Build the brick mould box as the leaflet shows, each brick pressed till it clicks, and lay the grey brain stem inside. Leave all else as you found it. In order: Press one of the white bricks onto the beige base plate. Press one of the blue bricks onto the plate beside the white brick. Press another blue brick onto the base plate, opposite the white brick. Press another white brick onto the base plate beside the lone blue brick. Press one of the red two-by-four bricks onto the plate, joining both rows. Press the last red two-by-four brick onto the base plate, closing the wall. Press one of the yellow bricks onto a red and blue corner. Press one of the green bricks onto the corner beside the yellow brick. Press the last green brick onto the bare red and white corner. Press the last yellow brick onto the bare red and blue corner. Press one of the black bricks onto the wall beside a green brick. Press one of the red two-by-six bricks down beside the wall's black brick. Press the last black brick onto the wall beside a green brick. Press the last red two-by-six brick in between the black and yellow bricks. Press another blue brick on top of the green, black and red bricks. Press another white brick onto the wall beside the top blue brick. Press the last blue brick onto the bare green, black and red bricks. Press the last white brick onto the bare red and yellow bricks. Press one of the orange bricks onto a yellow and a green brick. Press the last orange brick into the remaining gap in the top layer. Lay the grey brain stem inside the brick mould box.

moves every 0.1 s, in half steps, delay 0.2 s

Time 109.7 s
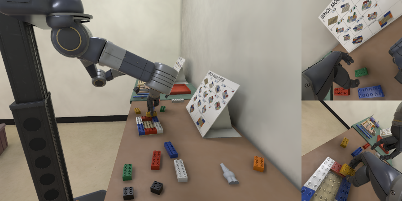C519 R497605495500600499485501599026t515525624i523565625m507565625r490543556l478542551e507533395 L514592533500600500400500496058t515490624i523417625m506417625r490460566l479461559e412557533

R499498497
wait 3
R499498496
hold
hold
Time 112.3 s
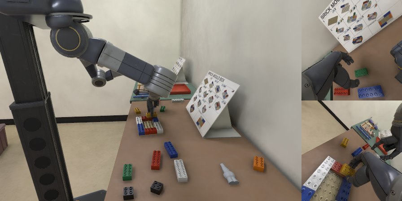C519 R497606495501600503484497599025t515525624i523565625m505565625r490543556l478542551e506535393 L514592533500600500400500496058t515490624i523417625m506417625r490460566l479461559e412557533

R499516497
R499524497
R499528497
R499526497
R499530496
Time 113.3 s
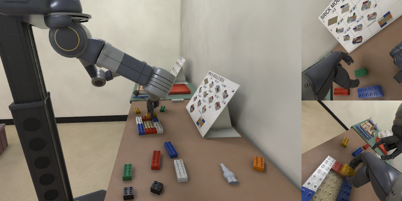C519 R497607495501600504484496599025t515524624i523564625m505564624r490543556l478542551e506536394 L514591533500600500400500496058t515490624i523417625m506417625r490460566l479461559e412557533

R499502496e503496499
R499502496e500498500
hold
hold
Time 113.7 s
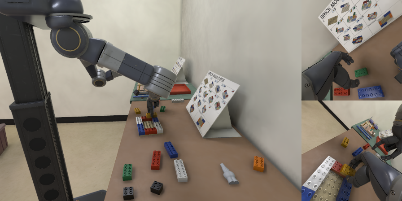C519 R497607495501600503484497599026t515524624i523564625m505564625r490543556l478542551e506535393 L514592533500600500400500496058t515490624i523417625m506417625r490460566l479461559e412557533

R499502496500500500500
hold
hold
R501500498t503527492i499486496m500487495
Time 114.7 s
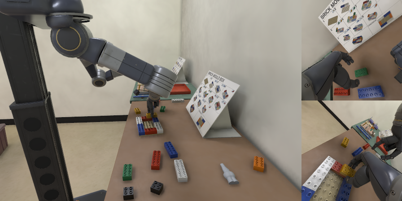C519 R497606495501600503484497599031t515521624i523567626m506567625r490543556l478542551e506535393 L514592533500600500400500496058t515490624i523417625m506417625r490460566l479461559e412557533

R511462474500510500500t500489500i501516500m500515500r500499504l500499503
R524468447500520500500t500492500r500498507l501498506e508484444
R536480423500530500500r500499504l501499503e501490420
R543486409499536502500m501502500r500501504l500500502e488500408
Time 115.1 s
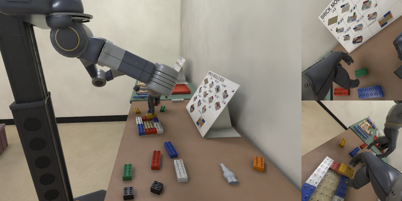C519 R500599489501600503492497600056t515511624i523582626m506581625r490542560l478540554e508532386 L514592533500600500400500496058t515490624i523417625m506417625r490460566l479461559e411557533

R547490402499538502500r500500502l500500502e477504404
R548492400498538499500r500500502l501499502
R547492402497538501500l501499503
R547492402497538501500r500499501
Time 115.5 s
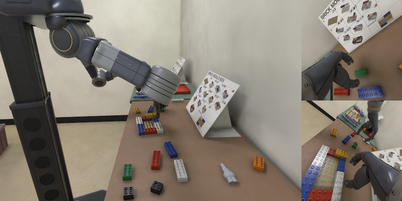C519 R512597465501600502524497597059t515510624i524584626m507583625r490541564l479539558e503532364 L514591533500600500400500496058t515490624i523417625m506417625r490460566l479461559e412557533

R549492402498538499500r500499501e456498424
R549492402498538499500r500499501
R549490403499538502500
R547492402499538502500
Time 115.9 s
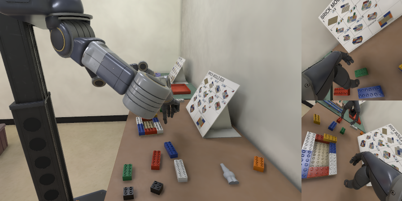C519 R521595447502600501548498588059t515510624i524584626m507583625r490540565l479539559e493533347 L514591533500600500400500496058t515490624i523417625m506417625r490460566l479461559e412557533

R547492402497538501500e454492449
R549492402497538501500e459488457
R549490402498538499500e459490463
R546490406500536500500
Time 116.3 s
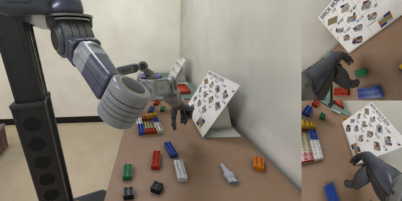C519 R532593425500600501571499570059t515510624i524584626m507583625r490540566l479539559e482532335 L514592533500600500400500496058t515490624i523417625m506417625r490460566l479461559e412557533

R543492415499534502500
R531494437499526502500
R520496460498516499500
R508496482
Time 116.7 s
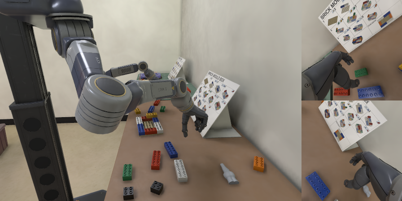C519 R542592406500600501587500550059t515510624i524584626m507583625r490540566l479539559e474531329 L514591533500600500400500496058t515490624i523417625m506417625r490460566l479461559e412557533

hold
hold
R497500501
hold
hold
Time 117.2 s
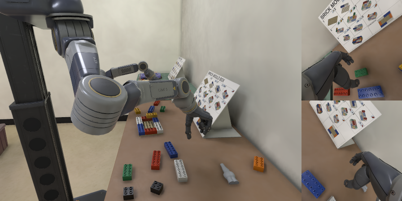C519 R543592405500600500588500548059t515510624i524584626m507583625r490540566l479539559e473531329 L514591533500600500400500496058t515490624i523417625m506417625r490460566l479461559e412557533

R497500501
R497500503
hold
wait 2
B499503498
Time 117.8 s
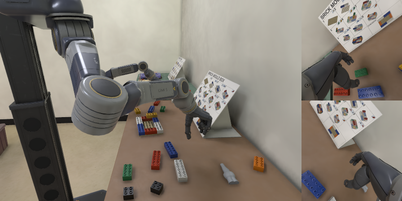C519 R543592405500600500588500548059t515510624i524584626m507583625r490540566l479539559e473531329 L514592533500600500400500496058t515490624i523417625m506417625r490460566l479461559e412557533

B496510491
B492522482
B488534472
B485543464
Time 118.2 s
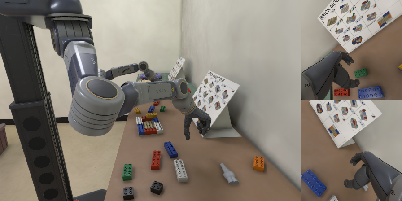C519 R538592404500600500589500545059t515510624i524584626m507583625r490540566l479539559e467531331 L514591533500600501400500499058t515490624i523417625m506417625r490460566l479461559e411557537

B482551458
B480557454
B479560451
B480560450
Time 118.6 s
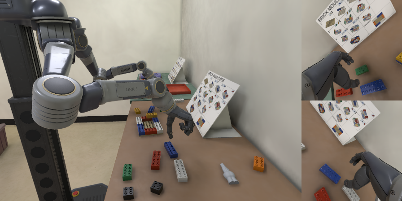C519 R517592406500600500594500533059t515510624i524584626m507583625r490540566l479539559e440531342 L510591537500600500401500513058t515490624i523417625m506417625r490460566l479461559e410557553

B481559451
B481555454
B483549459
B486541466
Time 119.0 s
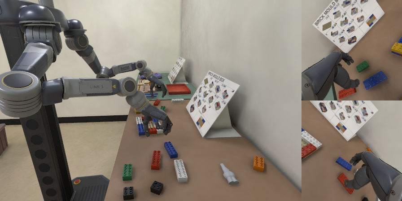C519 R496592411500600500598500519059t515510624i524584626m507583625r490540566l479539559e409531358 L508592541500600500404500527058t515490624i523417625m506417625r490460566l479461559e411557572

B489532473
B492521482
B496509492
hold
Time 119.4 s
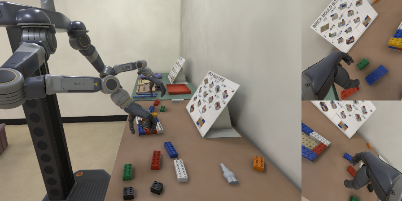C519 R486591415500600499599500512059t515510624i524584626m507583625r490540566l479539559e393531370 L507592544500600500406500534058t515490624i523417625m506417625r490460566l479461559e413557582

hold
R492508476 L503506492500498500500 B500501500
R485514459 L509518491500494500500
R478524437500502500500 L519534485500490500500
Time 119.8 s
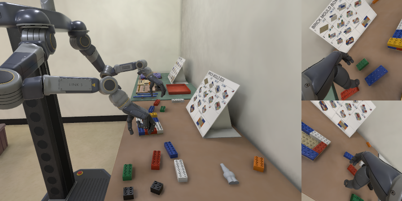C519 R485593411500600500599500511059t515510624i524584626m507583625r490540566l479539559e392531370 L509593542500600500406500533058t515490624i523417625m506417625r490460566l479461559e413557582

R474530422500504500500 L528544476500486500500
R476534413500504500500e467480492 L532546468500486498500
R478534415e475478492 L528542470500488498500
R481530423500502500500e481482493 L519528483500492498500
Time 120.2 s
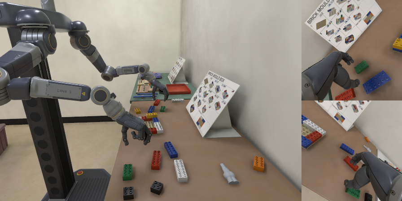C519 R481599397500600500600500509059t515510624i524584626m507583625r490540566l479539559e383528369 L514601538500600500403500525058t515490624i523417625m506417625r490460566l479461559e418558578

R481526435e486486495 L510514493500496498500
R485518453500502500500e492494499
R490512471e496500500
R493506488
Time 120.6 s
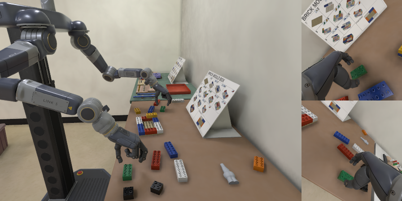C519 R477605381500600500600500508059t515510624i524584626m507583625r490540566l479539559e379525368 L517605535501600500402501521058t515490624i523417625m506417625r490460566l479461559e421558575

hold
hold
hold
hold
hold
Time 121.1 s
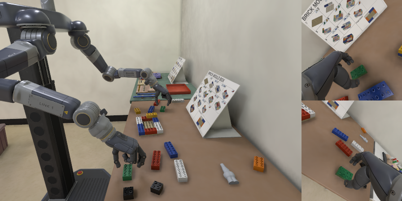C519 R476606380500600500600500508059t515510624i524584626m507583625r490540566l479539559e379525368 L517605535501600500402501521058t515490624i523417625m506417625r490460566l479461559e420558575

R498496500
hold
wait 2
L498510500t500494500i500505500m500505500
L498522498500498500500
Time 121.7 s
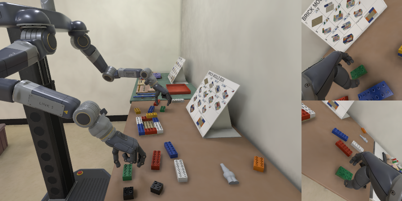C519 R476606380500600500600500508059t515510624i524584626m507583625r490540566l479539559e379525368 L517605535501600500402501521058t515490624i523417625m506417625r490460566l479461559e420558575

L498528498
L500526500t500496500i500505500m500504500
L498520500t500496500i500505500m500504500
L498514500500500500500i500505500m500504500
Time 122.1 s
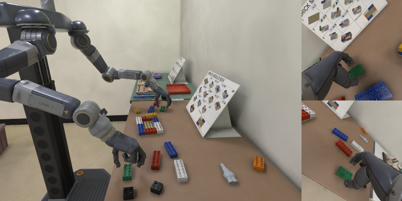C519 R476606380500600500600500508059t515510624i524584626m507583625r490540566l479539559e379525368 L517611535500600500402500520045t515484624i523423625m506423625r490460566l479461559e420559574

Lt500496500i500505500m500504500
L498500502t500496500i500505500m500504500
Li500505500m500504500
Lt500496500i500505500m500504500
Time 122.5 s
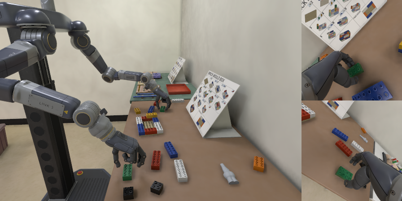C519 R476606380500600500600500508059t515510624i524584626m507583625r490540566l479539559e379525368 L517613534500600500402500520036t515480624i523429625m506427625r490460566l479461559e420559573

Lt500496500i500505500m500504500
Lt500496500i500505500m500504500
Lt500501500i500501500m500504500
Lm500504500
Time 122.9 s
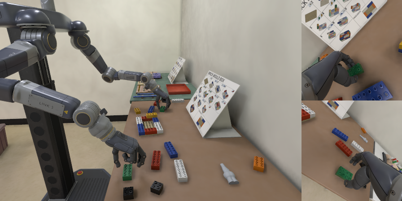C519 R476606380500600500600500508059t515510624i524584626m507583625r490540566l479539559e379525368 L517613535500600500402500520029t515477624i524434626m506432625r490460566l479461559e420559573

Lt501487497i499507498m500504498r500500499
Lt502472492i499514496m500509496r500500497l500500498
Lt504463487i498518494m499513494
Lm499514494r500500497l501500497
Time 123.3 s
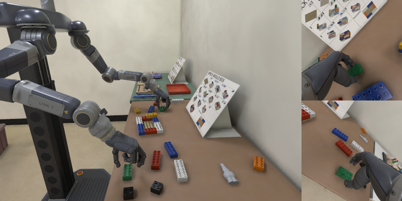C519 R476606380500600500600500508059t515510624i524584626m507583625r490540566l479539559e379525368 L517613535500600500402500520026t515475624i524435626m506434625r490460564l479460558e420559573

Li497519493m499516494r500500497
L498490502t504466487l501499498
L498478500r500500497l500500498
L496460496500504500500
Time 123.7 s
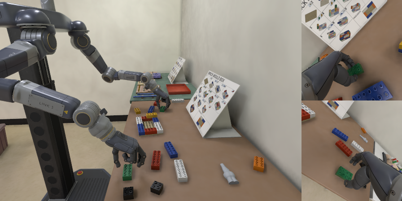C519 R476606380500600500600500508059t515510624i524584626m507583625r490540566l479539559e379525368 L517612535500600500402500520025t515475624i524435625m506434625r490460561l479460556e420559573

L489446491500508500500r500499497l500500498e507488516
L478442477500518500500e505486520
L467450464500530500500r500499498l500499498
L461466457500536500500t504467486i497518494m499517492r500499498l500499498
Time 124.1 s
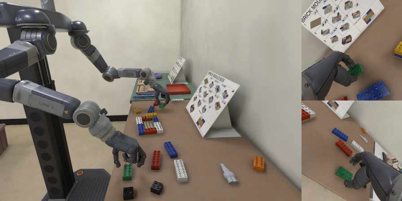C519 R476606380500600500600500508059t515510624i524584626m507583625r490540566l479539559e379525368 L515602532501600500404500527020t514471623i524438625m506435625r490459558l479460553e420557576

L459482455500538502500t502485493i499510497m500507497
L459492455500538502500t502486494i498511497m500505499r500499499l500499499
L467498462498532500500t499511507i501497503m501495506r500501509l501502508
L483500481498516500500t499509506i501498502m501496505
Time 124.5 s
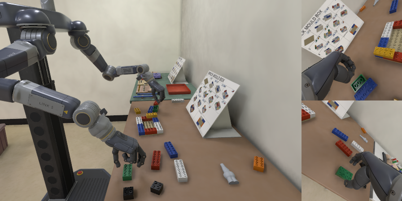C519 R476606380500600500600500508059t515510624i524584626m507583625r490540566l479539559e379525368 L506597522500600501415500553000t516453618i523447623m506448620r490459556l478459551e420557578

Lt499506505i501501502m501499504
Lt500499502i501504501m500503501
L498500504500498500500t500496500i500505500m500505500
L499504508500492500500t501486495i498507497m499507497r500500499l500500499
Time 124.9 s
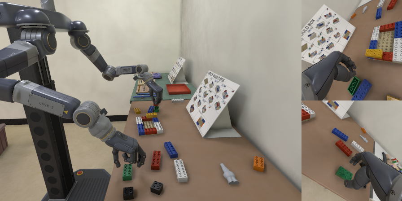C519 R476606380500600500600500508059t515510624i524584626m507583625r490540566l479539559e379525368 L504597519500600500419500559000t515460625i524447626m506447626r490460565l479461559e420557578

L499508516500484500500t503474488i496513494m499512493r500500497l500500497
L502514526500474500500t505466482i496516492m498516490l501500497
L502520532500466500500t503476489i497512495m499512494r500500497
L502522536500462500500t502486494i500508497m498507497r500500497l501499497
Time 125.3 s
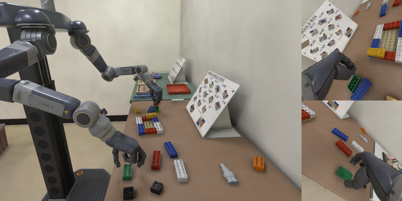C519 R476606380500600500600500508059t515510624i524584626m507583625r490540566l479539559e379525368 L505600523500600500411500546000t515455623i521448625m507450624r490460563l479461557e417559577

L503520538500462500500t502495497i503504498m498502499
L505520538500462500500t501500499i502501500m498500500r500500497
L502522534500464498500r500499497l500500498
L502526524500474498500r499499499l499499499
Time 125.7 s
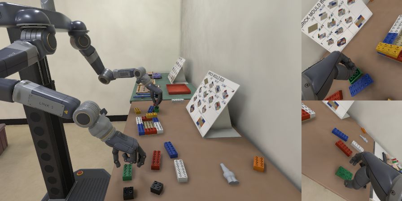C519 R476606380500600500600500508059t515510624i524584626m507583625r490540566l479539559e379525368 L506604530500600500402500522000t515456623i524449625m505449625r490460560l479460554e412563573

L501526514500486500500
L498518506l500500501
L498510502t500497499r500500501
hold
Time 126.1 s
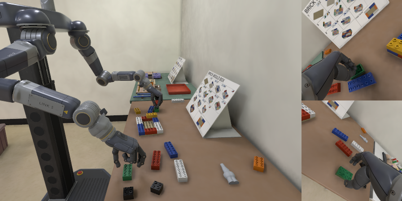C519 R476606380500600500600500508059t515510624i524584626m507583625r490540566l479539559e379525368 L506609533500600499400500509000t516457623i524449626m506449625r490459559l478460554e410565571

L498504502r500500501
L506504500t501497499
L514504499l500500501
L522502498t501496499i499502499m500501500e529486508
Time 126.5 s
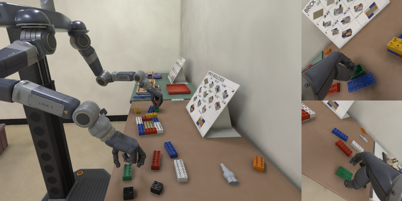C519 R476606380500600500600500508059t515510624i524584626m507583625r490540566l479539559e379525368 L507609533500600500400500509000t515457623i524449626m506450625r490459560l478460554e410565571

L526504498t502483493i497508496m500507496e533484508
L526504498t504471486i496514493m499513492r500499499l501500499e530484502
L524502498t504468483i495516492m499514491r500499498l501499498e526486498
L518502499r500499497e520490499
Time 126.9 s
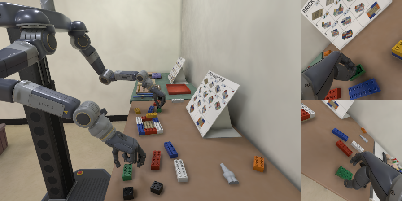C519 R476606380500600500600500508059t515510624i524584626m507583625r490540566l479539559e379525368 L512609533500600500400500509000t516454622i525449625m506451624r490459560l478460555e417562572

L510500499t503473485i493514493l500499498e514494501
L502494500t503478487m499510494r500499498l500499498
L500488500m500505497r500499498
L498480502
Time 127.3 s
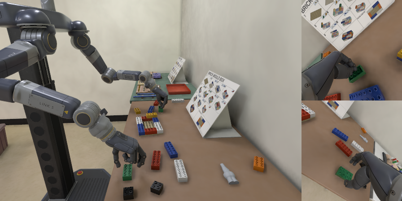C519 R476606380500600500600500508059t515510624i524584626m507583625r490540566l479539559e379525368 L515609532500600500400500509000t515444619i523451624m505459619r490458557l478458552e419560572

L498476502i497514493m500504498
L498484502
Lt504486491i498511495m500502500r500499498l500499498
Lt503493496i501508498m500497502
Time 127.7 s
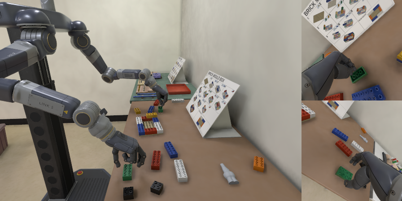C519 R476606380500600500600500508059t515510624i524584626m507583625r490540566l479539559e379525368 L515606532500600500400500509000t513444619i521451624m505460618r490457556l478458551e420560572

Lt501501500i502503500m500493504r500499498
Lt499505500i501501500m500491504
L498498502498500500500t498517503i502491502m499482506r500501502l500502502
L498498502494498500500t497532504i502475504m499467507r500502507l501503506
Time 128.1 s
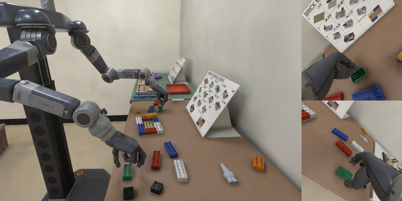C519 R476606380500600500600500508059t515510624i524584626m507583625r490540566l479539559e379525368 L515606532500600500400500509000t515445619i525450625m505458619r490456554l478457549e420560572

L496498504490498501500t497545504i502467503m499463507r500503511l501503507
L496498506486498501500t496539503i500474501
L496496506482498501500i499486499m501484500
L496496506478498502500t500507500i498492499r500500502l500500502
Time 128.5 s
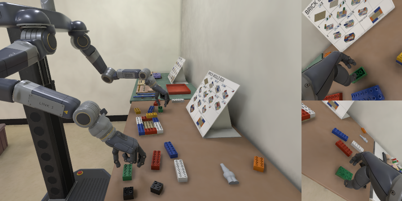C519 R476606380500600500600500508059t515510624i524584626m507583625r490540566l479539559e379525368 L515605532499600491400500508051t513486622i527419628m504422625r490460565l479460556e419560573

L496498506476498502500t501502501i498497499
L497500508476498502500i498499498m501499500l500500502
L494500506476498502500t501500501i499502498
L494498506476498500500t501500501
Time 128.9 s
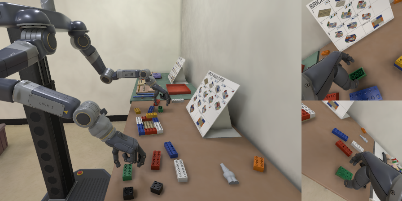C519 R476606380500600500600500508059t515510624i524584626m507583625r490540566l479539559e379525368 L514605533498596474400500507059t513490623i525416627m505416625r490460566l478461558e416561573

L494498506476498500500l501500501
L494500506476498502500t501500501i499500499m501501500
L496500506476498502500
L496500506476498502500
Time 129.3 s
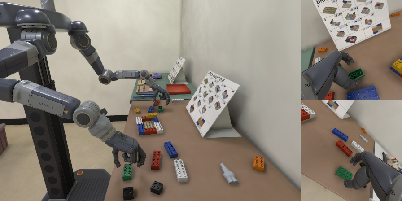C519 R476606380500600500600500508059t515510624i524584626m507583625r490540566l479539559e379525368 L514605533498591459400500505059t514490624i524417626m506416625r490460566l479461559e412563573

L494500506476498500500e492500503
L494500506478498500500
L494500506478498502500
L494500504478498502500
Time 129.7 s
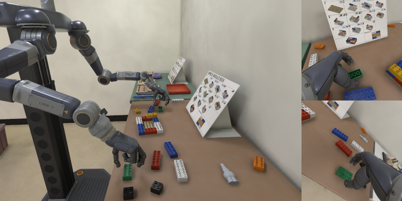C519 R476606380500600500600500508059t515510624i524584626m507583625r490540566l479539559e379525368 L513605534498581442400500503058t514490624i523417625m507417625r490460566l479461559e410563573

L496500504482498501500
L496500504486498499500
L496500502490498499500
L498500500494500500500
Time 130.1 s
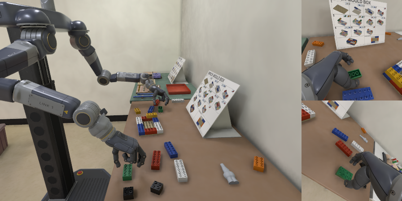C519 R476606380500600500600500508059t515510624i524584626m507583625r490540566l479539559e379525368 L513605534499573432400500502058t514490624i523417625m507417625r490460566l479461559e410564572

hold
L498498502
hold
hold
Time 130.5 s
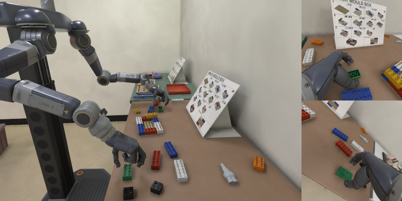C519 R476606380500600500600500508059t515510624i524584626m507583625r490540566l479539559e379525368 L513604534499572431400500502058t514490624i523417625m507417625r490460566l479461559e410564572

L498512500t501494500i500506500m500506500
L498524500t501488500i500513500m500512500
L498534500m500512500
L498536500t500489500i500510500m500510500
L498530502t500497500i500504500
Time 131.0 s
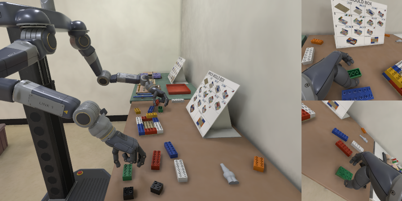C519 R476606380500600500600500508059t515510624i524584626m507583625r490540566l479539559e379525368 L513608534499572431400500502043t515483625i524425625m507425625r490460566l479461559e410564571

L498518502t500497500i500503500
L498508502t500497499i500501500m500502499
L498502500t501488497i500505499m499506498r500500498l500500498
Lt501480495i499509498m499509497r500500497
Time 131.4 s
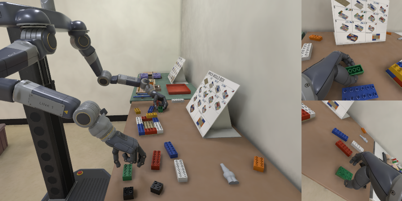C519 R476606380500600500600500508059t515510624i524584626m507583625r490540566l479539559e379525368 L513614534499572430400500502030t516477625i524432625m507432625r490460566l479461559e411564570

Lt501484496i499508498m499508497l500500497
Lt501484496i499509498m499510497r500500497
Lt501486496m500508498r500500497l501500498
Lt501487497i499508498l501499498
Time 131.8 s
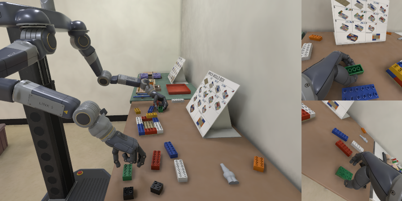C519 R476606380500600500600500508059t515510624i524584626m507583625r490540566l479539559e379525368 L513614534499572431400500502027t515474624i524432625m506432625r491460563l479460557e411564570

Lt501489497i499506498m500506498r500500497l500499498
Lt501490498i499505499m499506499l500500498
Lt500491498m499505499r499500497l500500498
Li500504499l500500498
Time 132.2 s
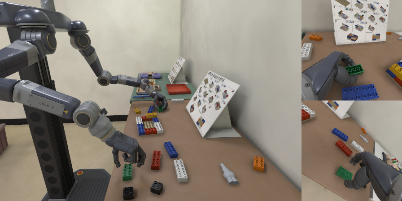C519 R476606380500600500600500508059t515510624i524584626m507583625r490540566l479539559e379525368 L513614534499572431400500502027t515475624i523433625m507433625r491460559l479460554e411564570

Lt500491498r500499498l500499498
Lt500492499m500504499
L498496502t500493499l500499499
L498490502r499499499l500499499
